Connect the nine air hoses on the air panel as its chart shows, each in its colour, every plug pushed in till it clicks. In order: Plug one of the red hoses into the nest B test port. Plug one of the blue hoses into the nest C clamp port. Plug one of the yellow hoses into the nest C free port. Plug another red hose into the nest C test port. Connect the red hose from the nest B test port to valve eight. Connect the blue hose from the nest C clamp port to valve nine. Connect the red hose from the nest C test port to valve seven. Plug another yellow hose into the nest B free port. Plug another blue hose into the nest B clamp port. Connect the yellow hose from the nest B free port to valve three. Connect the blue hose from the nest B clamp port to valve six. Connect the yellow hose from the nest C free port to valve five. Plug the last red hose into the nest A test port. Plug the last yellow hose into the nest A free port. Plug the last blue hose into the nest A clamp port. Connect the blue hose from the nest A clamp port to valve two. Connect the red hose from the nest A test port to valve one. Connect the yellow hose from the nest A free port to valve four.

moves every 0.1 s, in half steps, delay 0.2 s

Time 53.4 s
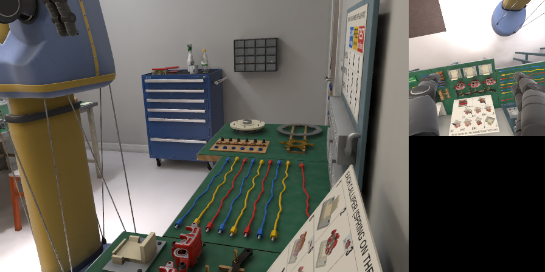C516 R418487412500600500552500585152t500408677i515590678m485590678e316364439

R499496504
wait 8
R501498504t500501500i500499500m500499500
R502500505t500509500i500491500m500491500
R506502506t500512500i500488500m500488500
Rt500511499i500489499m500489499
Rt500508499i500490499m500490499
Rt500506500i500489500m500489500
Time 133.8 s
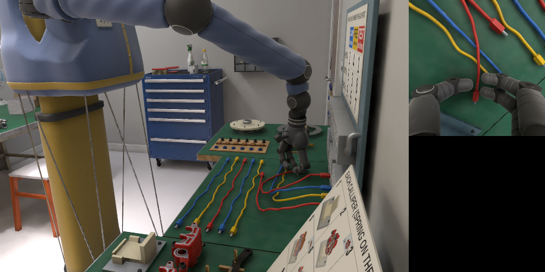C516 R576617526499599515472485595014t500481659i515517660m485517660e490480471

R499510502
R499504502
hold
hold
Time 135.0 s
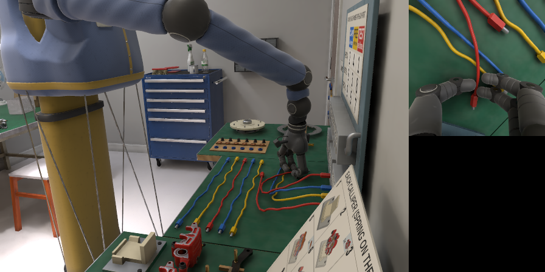C516 R576619527499599517474483595005t500487659i515518659m485510661e490483471

Rt500500499m500498498
Rt500502498i500497499m500497497
Rt500504497i500496499m500495497
Rt500505497i500496499
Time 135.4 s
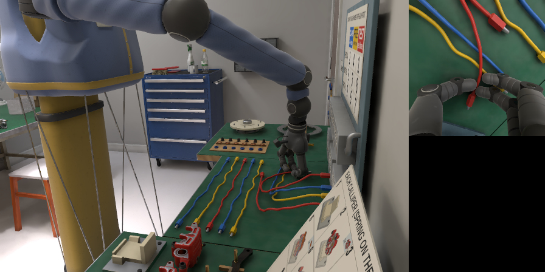C516 R576619526499599517474484595003t500488659i515518659m485509661e490483471

R499498504
R499494502496500499500
R499488502492500499500
R499476504489500500500
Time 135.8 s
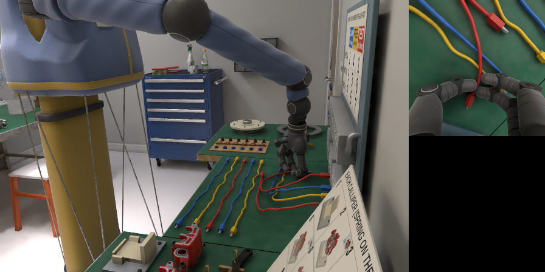C516 R576619527500599516474484595001t500488658i515517659m485508660e490483471

R498466506485500499500
R499458504484500498500
R496462505483500500500
R499470504487500500500
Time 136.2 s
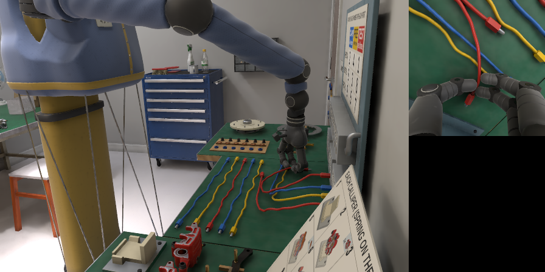C516 R576613527500600507474494596001t500489658i515516659m485508661e492477473

R501482504491500501500
R499490502
hold
hold
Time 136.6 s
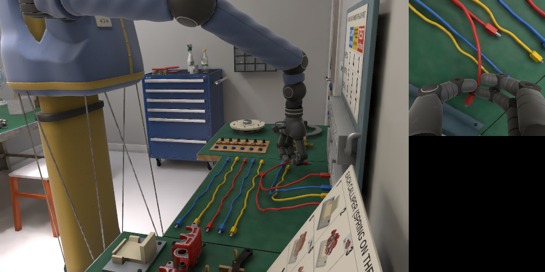C516 R576609527500600500474500597001t500489658i515516659m485508661e494474476

hold
hold
hold
R499498504
hold
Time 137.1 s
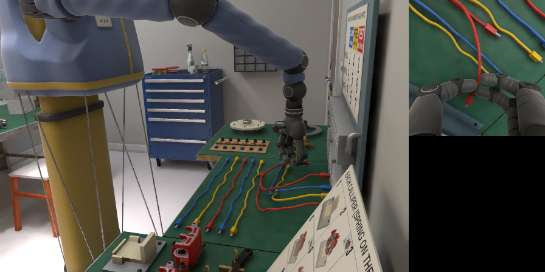C516 R576609527500600500474500597001t500489658i515516659m485508661e494473476

R499498504
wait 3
R494488487
R488476468499502497500
R480456437499504496500e471466445
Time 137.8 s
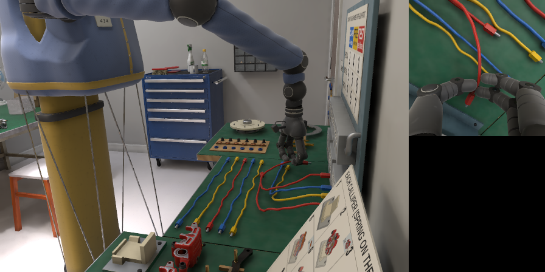C516 R576609526500600500474500597001t500489658i515516659m485508661e493473475

R471442415499506496500
R467432398498508495500
R466430394498508495500
R468428395499508496500
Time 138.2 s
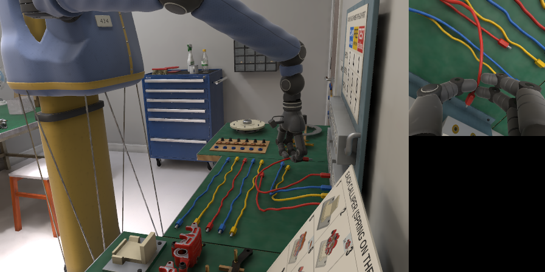C516 R571598509504600499479502598001t500489658i515516659m485508661e484464459

R468428395499508496500
R466428394498508495500e433450433
R466430394498510495500e430450436
R466428394499510496500e431458443
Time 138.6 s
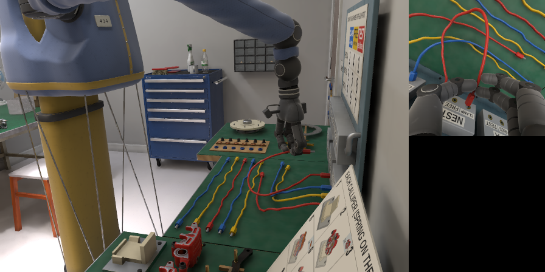C516 R564583485509600498485504599001t500489658i515516659m485508660e469453441

R469430393499508496500
R472438396499508496500
R480446403499508496500
R493468427497508497500
